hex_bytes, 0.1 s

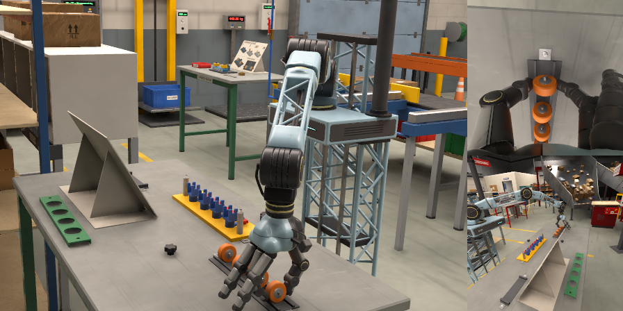R 110 612 1156, 0 100 -1, -87 0 -49, 38, tips 0 -32 175, 30 111 168, 0 29 177, -30 111 168. Base. Camera 645, 1 26 97, 100 -3 0

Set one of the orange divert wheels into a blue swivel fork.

801800781800800800D978008008008007DE8178008008008008247EA800800800
